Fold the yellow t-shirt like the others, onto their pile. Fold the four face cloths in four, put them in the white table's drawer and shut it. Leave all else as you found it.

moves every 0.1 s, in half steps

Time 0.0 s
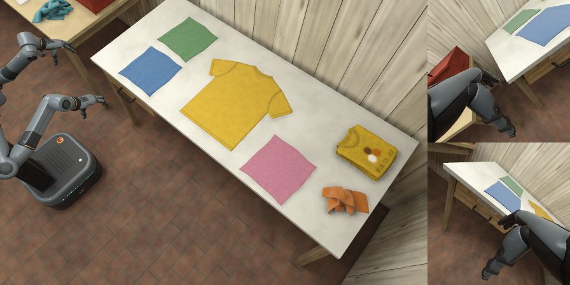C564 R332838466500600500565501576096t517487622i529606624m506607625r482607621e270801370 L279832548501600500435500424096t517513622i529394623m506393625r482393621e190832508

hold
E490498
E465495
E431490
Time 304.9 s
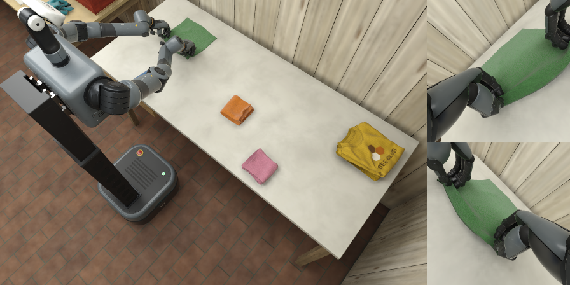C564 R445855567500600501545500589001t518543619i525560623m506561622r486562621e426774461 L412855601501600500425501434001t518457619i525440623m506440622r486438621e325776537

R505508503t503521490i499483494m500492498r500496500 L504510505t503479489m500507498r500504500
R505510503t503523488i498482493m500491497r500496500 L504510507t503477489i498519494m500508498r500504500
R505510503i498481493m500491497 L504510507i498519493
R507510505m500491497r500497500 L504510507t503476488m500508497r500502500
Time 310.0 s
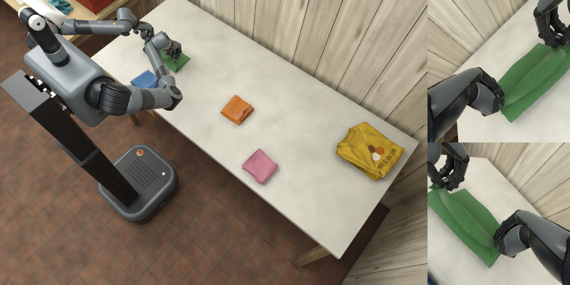C564 R429839549490599487544516588000t517543621i524558625m506557625r487550621e441782444 L393839580489599487425484435000t518458621i525441625m506444624r487448621e297769537

R525528529482500516500 L525528529482500516500r500501500
R521532524485500513500 L521530524485500513500i498524490
R516534521486500512500t505531483m500487494r500499500 L516532521486500512500m500511495
R513534515489500509500 L512532516488500510500
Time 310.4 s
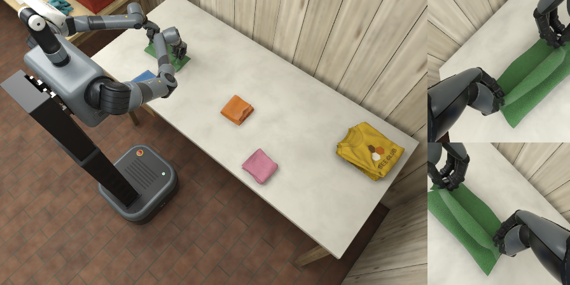C564 R433846554479594475541532585000t518546620i524553624m506557625r487550621e435775456 L398846585479594475428468439000t518458622i525441625m506444624r487449621e313771540

R510526512492500507500 L509526511491500508500t504469483i498525489m500511495
R507516505495500504500 L504516505t504468483r500501500
L501504502
hold
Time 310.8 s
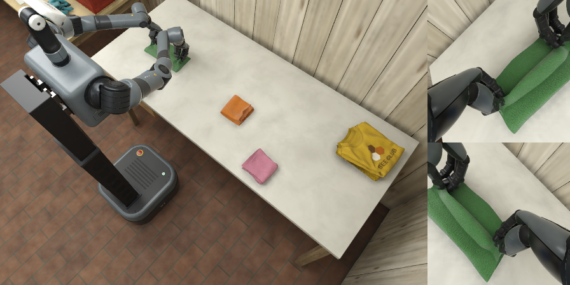C564 R434849556475592471540537584000t517546620i524553624m506556625r487549621e430771462 L399849587475592471429462440000t518459622i525442625m506444625r487450621e319771540

Lm500512494
Rt504526486m500487494
Rt502515492i499489494m500493496r500505501 Lt502479490i499517493m500505497r500495500
Rt500493501i501505499m500505499r499514501 Lt500500499i500501498m500494499r499485501
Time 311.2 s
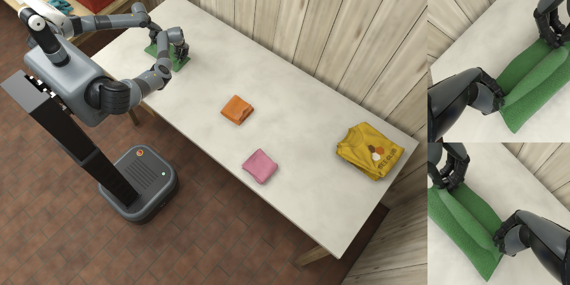C564 R434849556476593471540537584000t517546621i524554624m506557625r487550621e430772462 L399849587475593471429463440000t518459622i525441625m506444625r487449621e319771540

Rt499477504i502516501m500513500r498518500 Lt499516501i501489499m500487499r498482500
Rt499475504i502517501m500514500r499513500 Lt499520501i501488499m500486499r499487500
Rt500480502i501513501r499510500 Lt499521501i501488500m500489500r499491499
Rt500492500i500505500m500504500 Lt499509501i500495501m500495501
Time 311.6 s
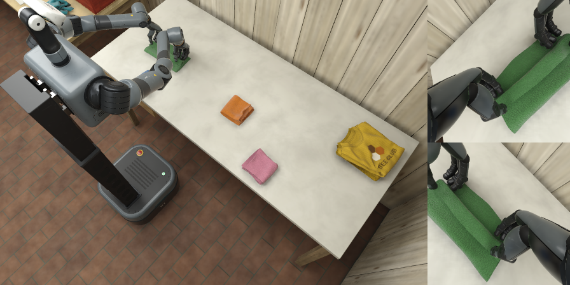C564 R435849556476593471540537584030t517524624i526570625m506570625r486568621e430772462 L399849587475593471429463440029t517476623i526430624m506430624r486432621e319771540

Rt500499500 Lt500502501m500499501
Rt500501500 Lt500498500i500501500
Lt500498500m500501500
R500500500502500499500t500505500i500498500m500497500r500496500 Lt500495500i500504500m500503500r500502500
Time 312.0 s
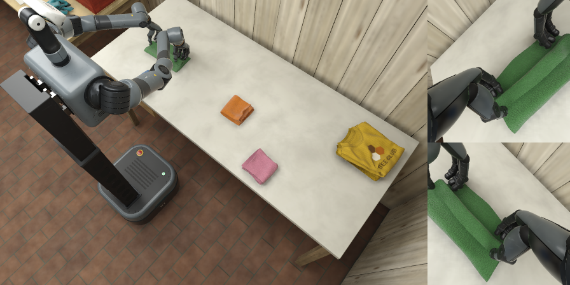C564 R435849556476593471540537584032t517523624i526571625m506571625r485571621e430772462 L399849587475593471429463440032t517478623i526429625m506429625r485429621e319771540

R499498498506502495500t500506500i500496500m500495500r501494500 L500498497506500495500t500495500i500505500m500506500r500505500
R496494495512502490500t500497500i500502500m500503500r500503500 L498494494512500490500t500503500i500496500m500497500r500497500
R493490492517500486500t500493500i500505500r499507500 L496492490518500487500t500506500r500495500
R491490492520500483500t500497500i500501500m500502500r500503500e529526457 L498490489521500484500t500502500i500497500m500497500r500498500
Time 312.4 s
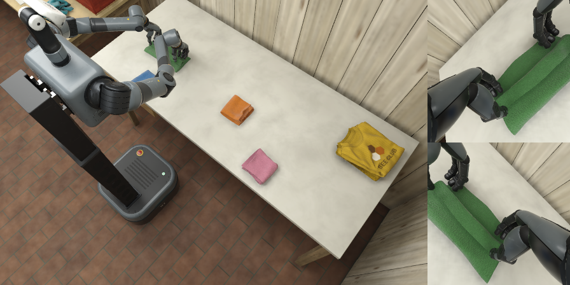C564 R434848555484597481543525587035t517522624i526573625m506572625r485573621e434777456 L399848586483597481427474437034t517479624i526427625m506428625r485427621e313772539

R489492494523502480500t500495500i500504500m500505500r500505500 L498492486523500480500t500505500i500496500m500495500r500495500
R488496492524502479500t500498500i500502500m500502500r500502500 L495494485524500479500t500502500i500498500m500498500r500498500
R486498491524500479500t500492500i501508500m500508500r499508500 L496498483524500479500t500508500i501492500m500492500r499492500
R486500491524500479500t500490500i501510500m500509500r499509500 L497500484526500478500t500510500i501491500m500491500r499491500
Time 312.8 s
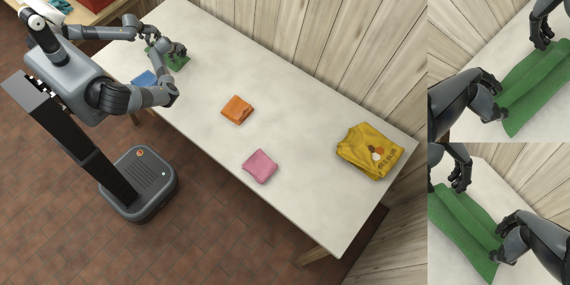C564 R431847554499600499546502589044t517517624i526577625m506577625r485577621e438782446 L399847583498600499425498434044t517483624i526423625m506423625r485423621e302775534

R488506492524500479500i501508500 L497506484524500479500
R490512495521500482500 L497512487521500482500
R495514497518500484500 L498516491518500484500
R495516497514500488500 L498516494515500487500
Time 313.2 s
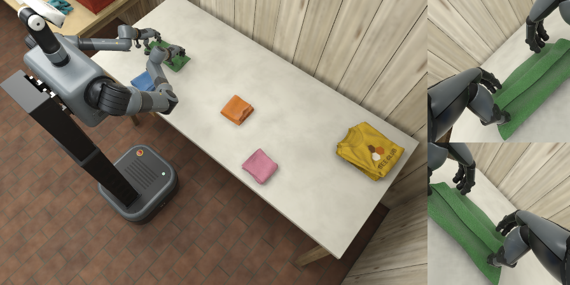C564 R430849554512598514545482588057t517510624i527583625m506583625r484583621e436787440 L398849581511598514426517435056t517490624i527417625m506417625r484417621e296782525

R497510497508500493500 L497512497
R499504498503500497500 L499506498503500497500
hold
L500500500
